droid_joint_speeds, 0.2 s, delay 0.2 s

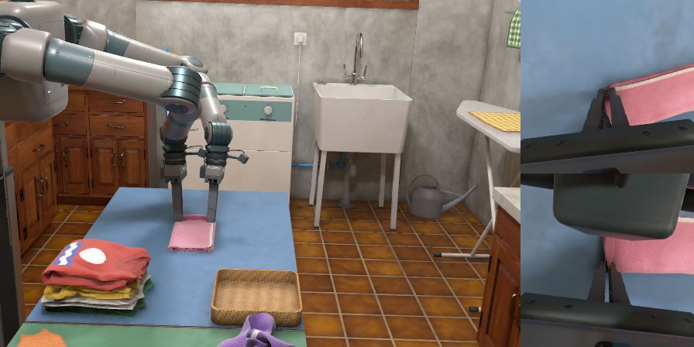R joints 79 -9 -123 92 -105 68 -70, 441 106 796, 7 -14 -99, -2 -99 13, 7. L joints 71 31 -105 97 -104 61 68, 540 110 796, -6 -15 -99, -2 -99 15, 11. Torso joints 810. Base. Camera 688 -1603 1476, 0 96 -30, 100 1 3

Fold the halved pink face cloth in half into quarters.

[0.00, 0.00, 0.00, 0.00, 0.00, 0.00, 0.00, 0.96, 0.00, 0.00, 0.00, 0.00, 0.00, -0.01, 0.00, 0.96, 0.000, 0.000, 0.000, 0.00]
